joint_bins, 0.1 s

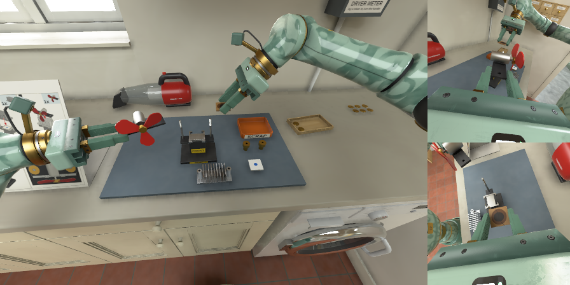R joints 101 37 -82 88 -86 79 -61, 543 -68 1104, 3 65 -76, 100 -5 0, 39. L joints 17 44 4 124 -94 68 -58, 450 186 1100, 39 -91 -14, -92 -40 1, 32. Torso joints 316. Base. Head -5 46. Camera 155 -7 1353, 69 -6 -72, -8 -100 0

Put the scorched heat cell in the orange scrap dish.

123 133 128 123 127 124 125 81 128 128 128 128 128 128 128 0 128 128 128 128 128 128
